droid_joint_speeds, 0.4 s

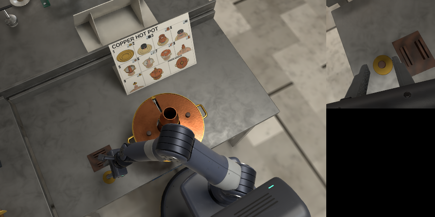R joints -48 48 99 73 17 78, 354 417 871, 9 51 -85, 99 -14 2, 44. Torso joints 541. Base. Camera 56 339 2195, 32 -19 -93, -45 -89 3

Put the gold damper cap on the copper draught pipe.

[-0.03, 0.17, -0.03, 0.20, -0.04, -0.19, 0.60, 0.000, 0.000, 0.000, 0.000]
